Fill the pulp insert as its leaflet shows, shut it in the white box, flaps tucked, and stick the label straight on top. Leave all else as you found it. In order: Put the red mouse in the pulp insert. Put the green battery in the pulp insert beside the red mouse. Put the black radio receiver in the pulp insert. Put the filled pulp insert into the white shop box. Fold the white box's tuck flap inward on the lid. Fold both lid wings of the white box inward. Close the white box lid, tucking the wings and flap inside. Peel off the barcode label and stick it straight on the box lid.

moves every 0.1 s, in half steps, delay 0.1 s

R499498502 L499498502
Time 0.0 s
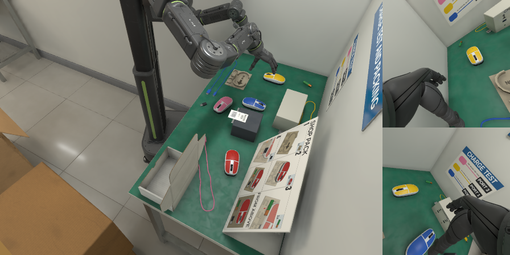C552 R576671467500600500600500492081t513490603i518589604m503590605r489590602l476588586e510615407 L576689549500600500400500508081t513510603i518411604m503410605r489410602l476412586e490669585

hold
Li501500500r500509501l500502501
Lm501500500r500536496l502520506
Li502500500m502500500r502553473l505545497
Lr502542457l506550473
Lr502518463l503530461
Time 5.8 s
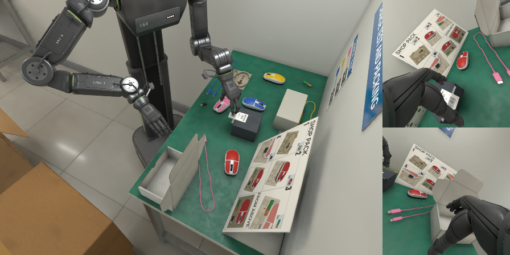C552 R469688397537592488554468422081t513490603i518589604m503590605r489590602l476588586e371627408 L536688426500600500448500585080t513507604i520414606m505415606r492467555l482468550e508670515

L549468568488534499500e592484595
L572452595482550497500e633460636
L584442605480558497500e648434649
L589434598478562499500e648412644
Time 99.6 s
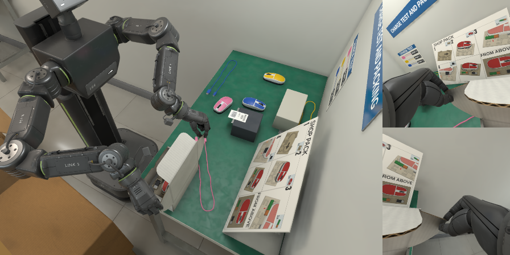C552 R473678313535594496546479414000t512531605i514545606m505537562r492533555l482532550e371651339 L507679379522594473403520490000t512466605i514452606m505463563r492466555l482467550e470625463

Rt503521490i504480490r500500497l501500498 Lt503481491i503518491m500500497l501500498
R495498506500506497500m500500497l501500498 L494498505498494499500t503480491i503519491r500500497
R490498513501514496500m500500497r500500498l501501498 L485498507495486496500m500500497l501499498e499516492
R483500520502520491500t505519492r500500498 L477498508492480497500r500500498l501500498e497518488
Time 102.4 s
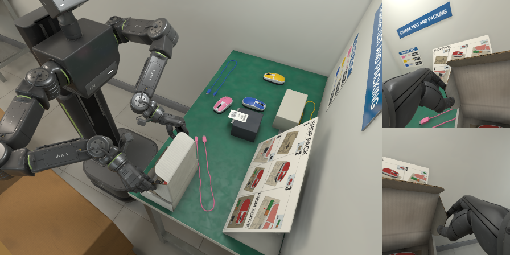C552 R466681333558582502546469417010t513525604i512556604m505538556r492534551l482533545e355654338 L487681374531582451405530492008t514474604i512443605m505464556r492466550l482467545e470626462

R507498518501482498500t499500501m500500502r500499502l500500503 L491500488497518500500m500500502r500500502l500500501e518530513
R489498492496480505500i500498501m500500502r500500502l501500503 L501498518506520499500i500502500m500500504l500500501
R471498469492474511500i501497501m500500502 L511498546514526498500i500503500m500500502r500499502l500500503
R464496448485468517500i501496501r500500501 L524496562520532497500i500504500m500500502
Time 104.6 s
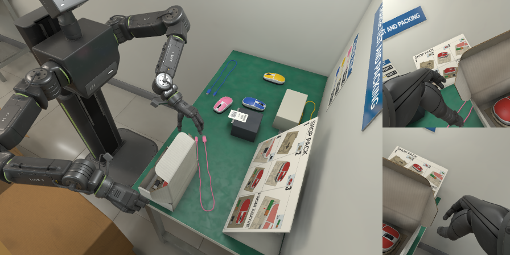C552 R460680319541590513579472446009t512524605i513555605m506537562r492533555l482533550e349649339 L495680386512590458411528536079t513508604i516413605m503421605r489426604l477433593e481624485

Lr500489498l500489495
Ll500494497
Lm500499500l500495497
hold
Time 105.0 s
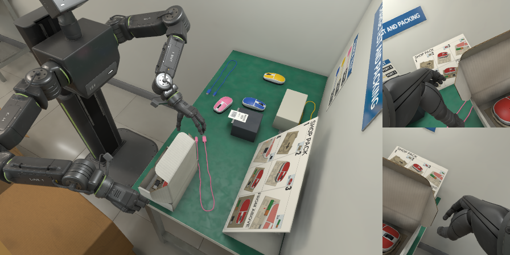C552 R460680319541590513579472446009t512524605i513555605m506537562r492533555l482533550e349649339 L495680386512590458411528536081t512510603i518411604m503410605r489410602l477414587e481624485

Rt500498500i500502500m500499501
Rt500491501i500512502m499501512r499500503l500499501
Rt500479501i499524501m498510529r499500522l501498513
Rt500471499i502526499m497535539r497526544l499510533
Rt500475497i505521497m498546528r498553541l494538538
Rm500540512r499552521l493553521
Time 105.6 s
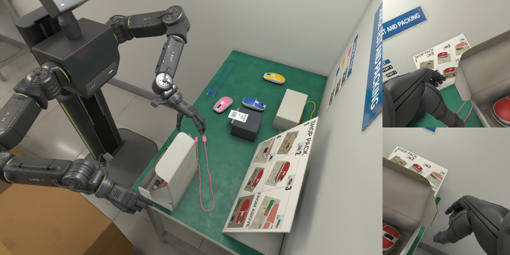C552 R460680319541590513579472446046t512504606i513577607m503548594r491536582l483531567e349649339 L495680386512590458411528536081t512510603i518411604m503410605r489410602l477414587e481624485

Rm501522501r500527503l494541502
Rr500512498l500519495
Rl501508496
hold
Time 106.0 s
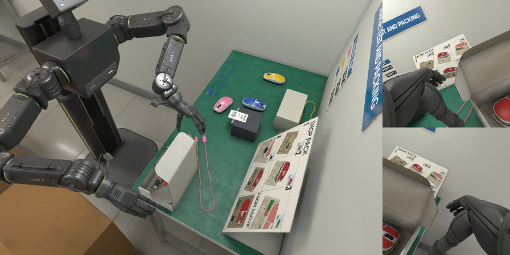C552 R460680319541590513579472446081t512490603i517589604m503588605r489586603l476583588e349649339 L495680386512590458411528536081t512510603i518411604m503410605r489410602l477414587e481624485

Rm500501500
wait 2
R502496501500498500500t500502501i500499500m500499500 L500498503500502500500t500498501i500502501m500501500r500501500l500501500
R512492497497492498500t500511501i500494501m500493500r500494500l500496502 L512494497500510497500t500488501i500510501m500507500r500507500l500505503
R527486490496482495500t500516501i500489501m500488500r500489500l500491504 L526488489498518493500t500483501i500515501m500512500r500512500l500509504
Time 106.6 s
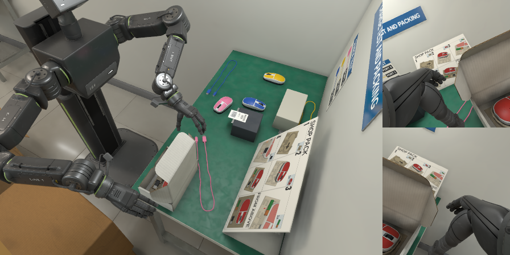C552 R460680319541590514580472446081t512490603i517588605m503589605r489590602l477588586e349649339 L495680386512590458411528536081t512510603i518411604m503410605r489410602l477414587e481624485

R538482486495476494500t500513500i500487500m500488500r500489500 L537484483497524490500t500486501i500512500m500512500r500512500l500511504
R545480483494472491500t500511500i500489500m500488500r500489500l500495502 L544480480497526490500i500511500m500512500r500512500l500509502
R545480483494472491500t500506500i500491500m500489500r500489500l500493502 L544480480497528490500t500495500i500505500m500511500r500511500l500507501e502502504
R542482484494472491500t500504500m500495500r500496500l500491502 L540480480496528492500i500505500m500505500r500505500e502502501
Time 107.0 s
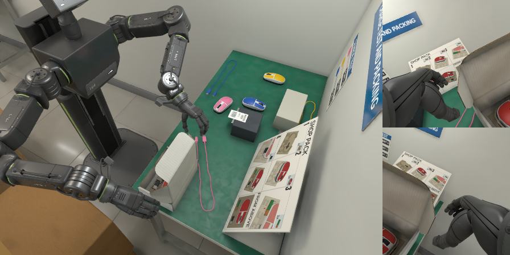C552 R465678317542589516584469456055t512507604i517573605m503575605r489577602l477579590e354650338 L500679384511589457416532545055t512494605i517428605m504425605r490425602l477427592e482625486

R534484491495472494500t500502500i501500500m500501500r500495500 L529484481498528493500t500497500m500504500r500503500e500500497
R527490500496472495500t501508500i500498500m500499500 L517490483498526496500t500498500m500501500e499502494
R518492509497474498500t500501500i500499500m500498500r500498500 L507494483498526499500t501491500i500505500m500503500e498500493
R515496513498474499500t500505500i500495500m500497500r500499500 L499496484498526499500t500498500i500502500m500501500r500501500e497500490
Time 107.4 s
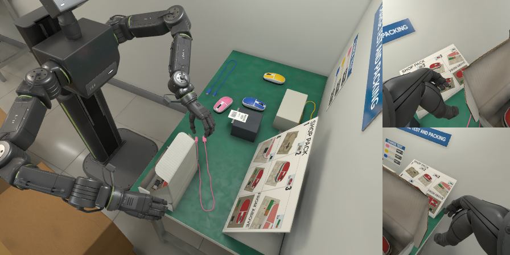C552 R471676315542588521589465470045t513512604i518569605m503571605r489569602l477570592e362652338 L505676380507589454425535556046t512490605i517432605m504432605r490431602l477430592e482625487

R513498517498474499500t500497500i500499500 L495496484498526499500t500501500i500499500e495496486
R511498518500474500500 L495498484498524499500
R511496523501478498500i500502500 L490498483497522500500
R508496526503480500500 L487498483496518502500
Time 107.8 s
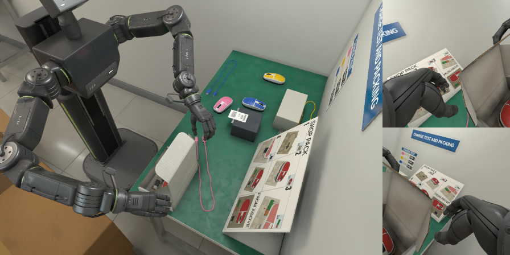C552 R473676317539588526592464483042t513513604i518566606m503568605r489568602l477570592e367653338 L505676377501589454434535566043t513488605i517433605m504433605r490432602l477430592e481624486

R505498534508484499500 L477498481492516507500
R504500542514488498500 L469498477489512512500
R504500548524488498500e510508503 L466500472484512518500
R508502550530488497500 L464502468481512523500
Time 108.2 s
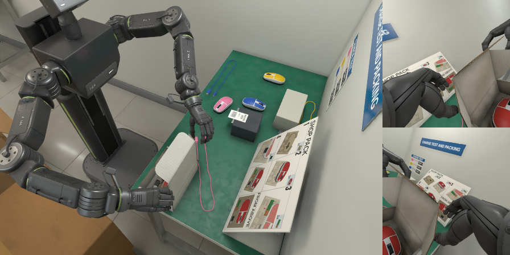C552 R475676321537587533593464491044t513511604i518568606m503568605r489568602l477570592e370655339 L502676374494587451439536571043t513489605i517433605m504433605r490432602l477430592e481625484

R502508548531488498500 L463510475479512525500
R492516544527490497500 L461516486482510521500
R477524538521492498500 L459526502485508517500
R465530531514494498500 L457532515489506512500
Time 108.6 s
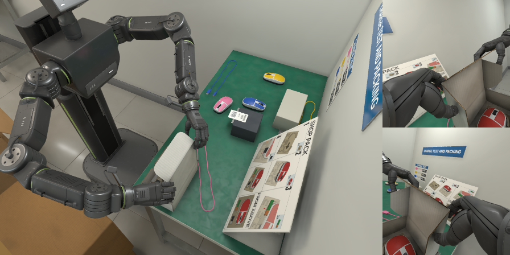C552 R475677329536580548593464491044t512511604i518568606m503568605r489568602l477570592e370657339 L496677369481580444439535571044t512489605i517433605m504433605r490432602l477430592e482631483

R460536528508496499500 L456538522t501500500
R459540522 L459542525
R463544520 L463546523
R465550517i500499500 L467548521
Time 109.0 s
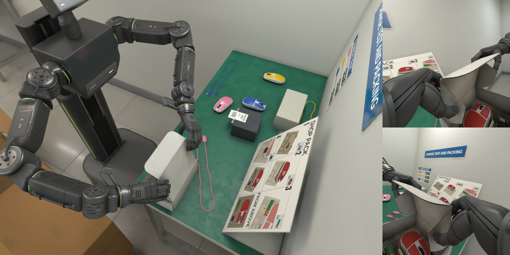C552 R470682333535577553593464491045t512511604i518568606m503568605r489568602l477570592e364660339 L489682371475577441439535571044t512489604i517432605m504433605r490432602l477430592e485642488

R469552515t501500500 L473552520t501500500
R473552513 L477552518
R480538510 L482540514t501500500
hold
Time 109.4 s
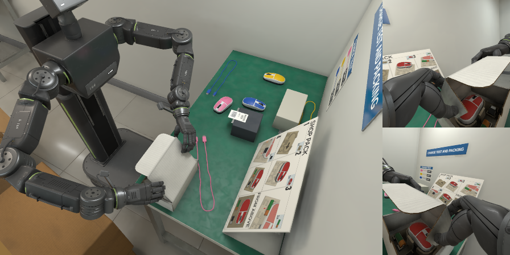C552 R465690335535577554593464491045t512511604i518568606m503568605r489568602l477570592e359662339 L485690374475577441439536571045t512489604i517432605m504432605r490432602l477430592e486652491

Ri500498499
Ri500499500 L498502503
Rt501501500
hold
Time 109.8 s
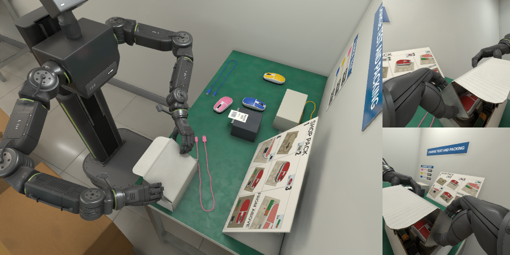C552 R463693335535577554593464491045t512510604i518567605m504568605r489568602l477570592e358663340 L484693375475576441439536571045t512490604i517432605m504432605r490432602l477430592e486655492

Lt501499500
R500500503m500499500
R499496502 Lm499501500
R488476499499504502500 L499500504
R479452495495508504500t502502500m499498500 L499502504501502498500t502498500
R470430493492510504500 L500504507
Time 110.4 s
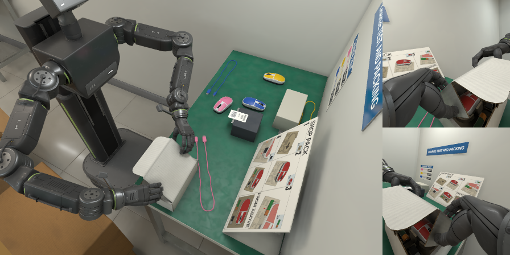C552 R463692335535577553593464490045t512511604i518567606m504568605r489568602l477570592e358663340 L484693375475577441440536571045t513490604i517432605m503432605r490432602l477430592e486655492

R468422496489512504500t501501500m500501500 L500504507t501498500
R470426520484512505500t499500500m500501500 L500504507501502498500m500502500
R479434549480514507500t499499500 L501504506
R486446579474514511500 L501502506501502498500m500503500
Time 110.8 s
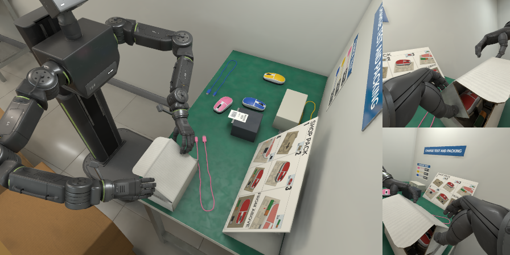C552 R458681335536581546593466487043t513512604i518567606m503568605r489568602l477570592e351656339 L484694375475577441441536572045t513489604i517432605m503431605r490432602l477430592e486655492

R496460599472514511500 L501500506500504500500
R512480606473514510500e502476497 Lt500499500
R526500603474512508500 L502500504m500504500
R532514595476510505500 L500500503500504500500
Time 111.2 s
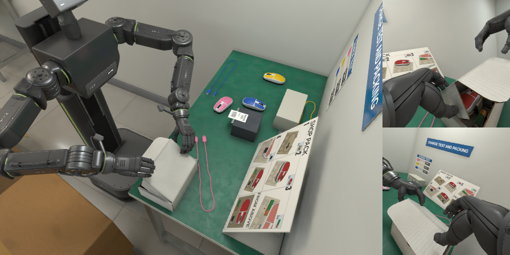C552 R458676349533589531594470484044t513511604i518567606m503568605r489568602l477570592e347651339 L484694376475577442442536573045t513489604i517432605m503431606r490432602l477430592e486654492

R533522584480510500500 Lt500499500m500504499
R525524561483508485500 L500500503500504500500
R515526536486506472500 L499500504500504500500
R504526518488502459500 L500498503500506500500
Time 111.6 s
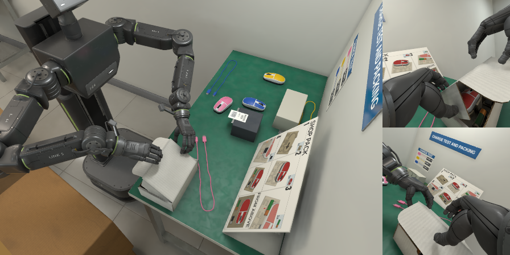C552 R463680360536591519593467482044t513511604i518567606m503568605r489568602l477570592e352651338 L484694376473577442444536574044t513489604i517432605m503432605r490432602l477430592e486653492

R498524509490500456500 L503498502502506497500t499500500
R496520505493498465500 L511498498507508488500
R498514506497498478500 L519496494511510478500t500501500
R500510503 L530496490517512467500m500501500
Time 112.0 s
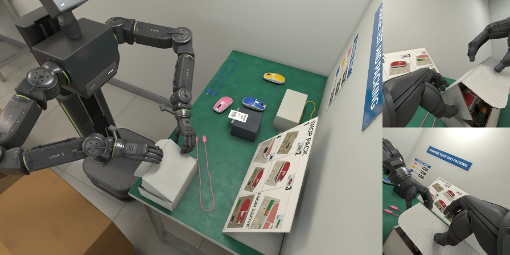C552 R464683361554583514584448484044t513511604i518567606m503568605r489568602l477570592e348655339 L485694376474579445448536577042t512488604i517432605m503435605r490432602l477430592e486650491

R503506502500500497500 L535494486519512461500m500498500
R503504500499500502500 L539494484522512457500
R503504500t499500500 L541496485522512454500
L543506482520512453500
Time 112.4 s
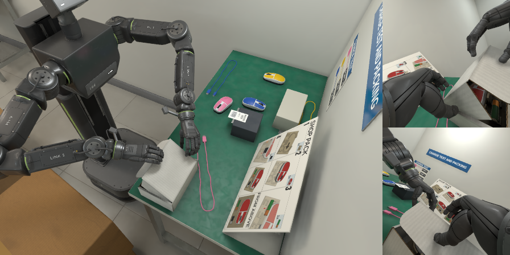C552 R464684361556582514583446485044t513511604i518567606m503568605r489568602l477570592e348656340 L491695373487588455461537584044t513489604i517432605m503433605r490432602l477430592e484639484

R502502501 L544518478517512453500
R502502501500500497500 L543532475514514451500
R500502503499500494500 L540542472513514452500
R500504503 L529548477509512457500
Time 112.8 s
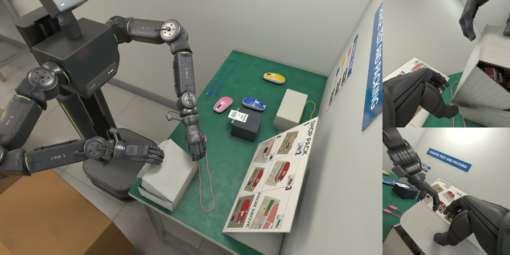C552 R465684361556582514583446485044t513511604i518567606m503568605r489568602l477570592e348656340 L498698370507593463477538590044t513489604i517432605m503433605r490432602l477430592e479633474

R502506501 L519548481508508466500
R504506501500500500500 L503546490503506475500
R508508499501500506500 L495540496502504484500
R516512495503500517500 L489530502
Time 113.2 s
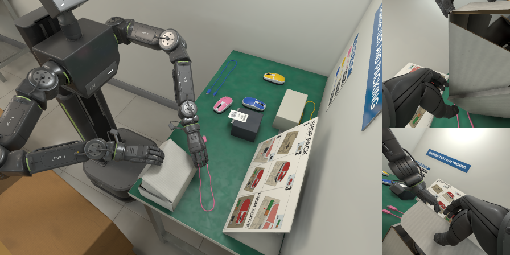C552 R465685361557581514582445485044t513511604i518567606m503568605r489568602l477570592e348657340 L502706367522591466488537592044t513489604i517432605m503433605r490432602l477430592e477640469

R524518491506500529500
R530522490507500538500 L492508504
R529526491506500539500 L494502505e498498496
R517530497e542490496 Le497496498
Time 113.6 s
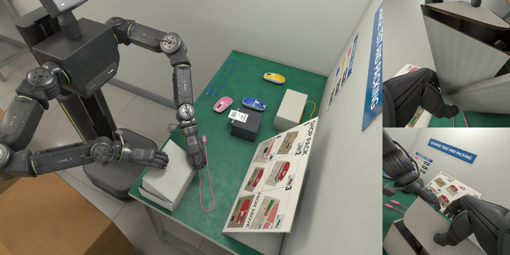C552 R468689359545588517589458483045t513510604i518567606m503568605r489568602l477570592e354656339 L501709367524591466490537592044t513489604i517432605m503433605r490432602l477430592e478644470

R502536504500500510500
R490538507498500493500t498502500
R482538511498500486500 Li501501500
R483530510497500488500t499503500
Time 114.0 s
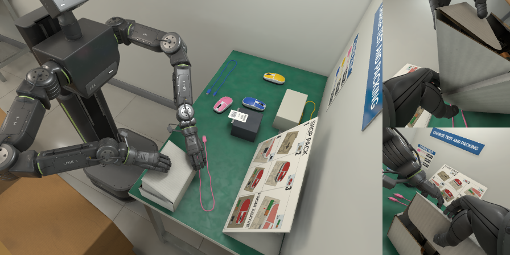C552 R469694359539590517591463483046t512509604i518567606m503568605r489568602l477570592e358656338 L500709367524591466489537592044t513489604i517431605m503433605r490432602l477430592e478644470

Rt499504500m501499500 Li501502500
Rt500506500i500497500r500496500l500495500 Li501502500
Rt501509499i500495499m500496499r500494500l500494500
Rr500499500 Li501502500
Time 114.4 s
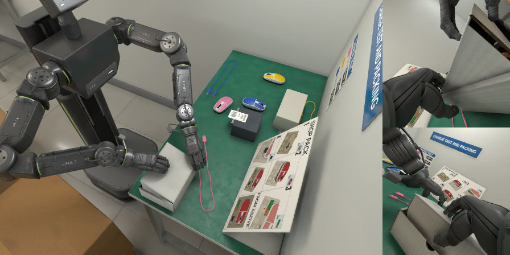C552 R468697360543589516590459483047t512509605i518567606m503569605r489567603l477567592e355658339 L500709367524591466489537592044t513489604i517432605m503433605r490432602l477430592e478644470

Rm500496500r500499499l500498500 Li501502500
Rt500507500i500497500r500498499l500498500
Li501502500
R498498503t500505500r500499500
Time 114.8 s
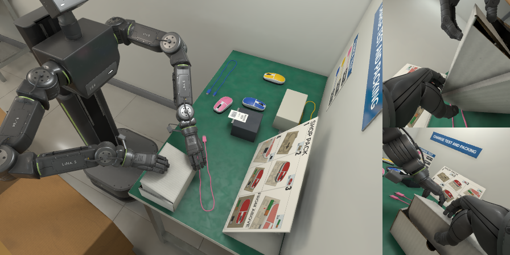C552 R467697360544589516590459483042t513512604i518565605m503568605r489566602l477563592e355658339 L500709367524591466489537592044t513489604i518432605m503433605r490432602l477430592e478644470

R494490508501500508500t500503500i500498500m500497500
R487482515500500517500t500502500i500499500m500498500
R477482521499500522500t500501500 Li500502500
R471490523498500523500i500501500
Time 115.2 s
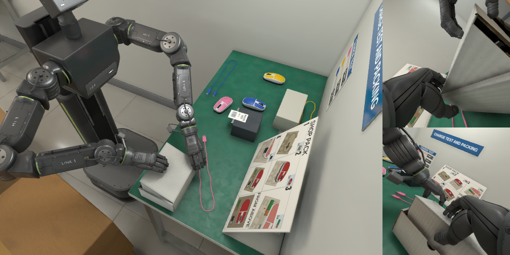C552 R466696361539591516591463483042t513512605i518565605m503568606r489565602l477563592e355657339 L500709367524591466489537592044t513489604i518432605m503433605r490432602l477430592e478644470

R470504520499500522500i500502500m500499500r500503500l500502500 L500500503
R475518517499500522500t500498500i500503500m500500499l500507500 L503498502
R483528513499500522500
R487532510498500523500m500498500 L506494502i500501500
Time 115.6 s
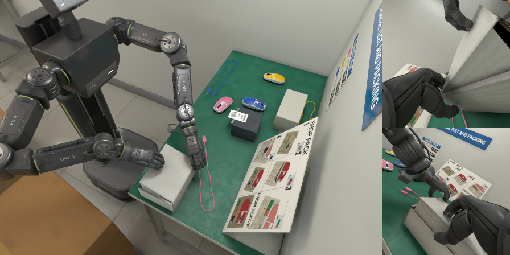C552 R462697363529595515595474483044t513512605i518567605m503569605r489568602l476568592e355655339 L500709367524591466489537592043t513489604i518433605m503433605r490432602l477430592e478644470

R491534508499500522500 L508492503
R495532506497500520500 L509488504i500499500
R498530506498502516500m500498500 L509484504
R498524506498502513500m500498500 L510480507
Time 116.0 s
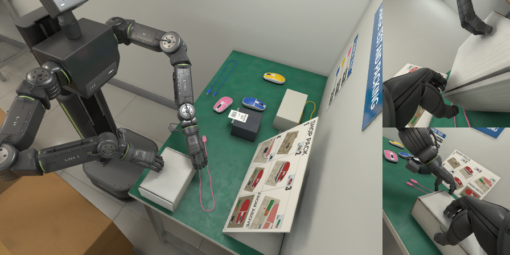C552 R460702364518597515597485483044t513511605i518568605m503568605r489568602l477570592e358656338 L502708367524591466490537592043t513489604i518434605m503433605r490432602l477430592e478643469

R496510505 L507470510499498502500
R493498502498500506500 L505460514498498506500
R486476499 L503450517497494515500
R478450496m501496500 L501440518497492525500
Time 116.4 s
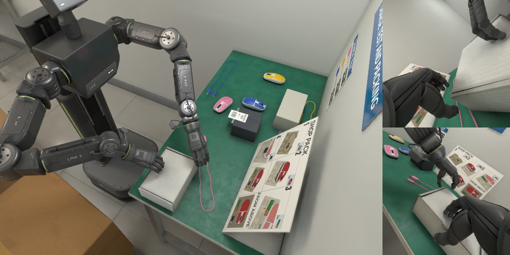C552 R460703364514598513598488483045t513511605i518568605m503570605r489568602l477570592e360656338 L503703368523591466488538592044t513489604i518433605m503433605r490432602l477430592e478639470

R472426494 L501432523495490531500
R472418494m500501500 L499432524493490532500
R480438497 L499448522497492525500
R488462499
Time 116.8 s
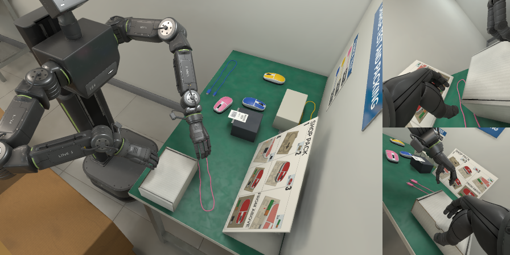C552 R456693363513598513598489483044t513511605i518568605m504567605r489568602l477570592e356653338 L503694371511593464478538590044t513489604i518433605m503433605r490432602l477430592e477629472

L500488507500498507500
hold
hold
hold
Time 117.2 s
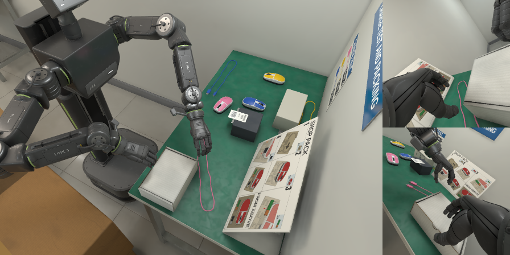C552 R455690363513598513598489483044t513511605i518568605m503568605r489568602l477570592e354651338 L503691372507593464475537590044t513489604i518433605m503433605r490432602l477430592e476625473

Ri500501500
Rt500495500i500506501m500504500r500495499l501499500
Rt500487500i501512501m501511501r501479490l502486499
Rt500484500i502518499m501517500r502469473l505467486
Rt500484499i502512499m502517500r502473463l505466467
Rt500490498i501506499m501511499r502488467l504481463
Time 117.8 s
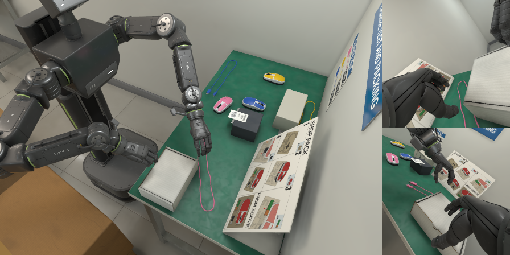C552 R455690363513598513598489483068t513499605i519581606m504579606r490545589l478551589e354651338 L503691372507593464475537590044t513489604i518433605m503433605r490432602l477430592e476625473

Ri500503499l501496477
Rl500501490
Rr500500497
R512498521502496491500t500505501i500492501m500494500l500500498e510500500 L493498527499492502500
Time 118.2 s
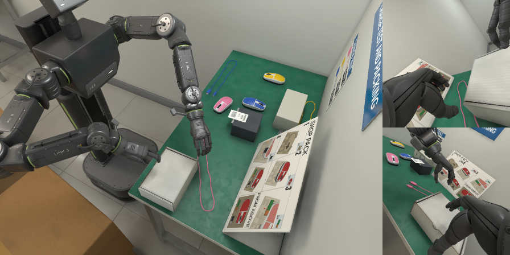C552 R455690363513598513598489483081t513490603i520588604m505589605r492533557l482532552e354651338 L503691372507593464475537590044t513489604i518433605m503433605r490432602l477430592e476625473

R537498555504490478500t500511501i500486501m500489500l500500499e530510500 L481494566500482503500
R561498585507486468500t500515501i500487500m500488500e550520500 L469494606501472506500
R580498604507486460500t500513500i500489500m500488500e570534502 L461494630501468506500
R589498608507490460500t500512500i500488500m500488500 L457502640501466506500
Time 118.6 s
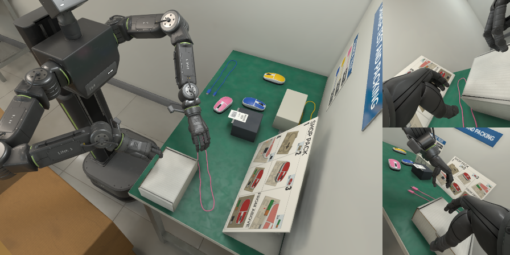C552 R460690368521597515597481486065t513500605i520576605m505579605r492533555l482533550e357652338 L501691379508593465468536588044t513489604i518433605m503433605r490432602l477430592e481626482

R596498606505494464500t500513500i500488500m500488500 L455514638501468506500e525522625
R600500604502500467500t500511500i500495500m500488500 L456526637501468506500e517530615
R604500602501504468500t500504500i500495500m500495500 L456536637501470506500e511536610
R606500603498510469500t500503500m500496500 L459548636501470506500e506542604
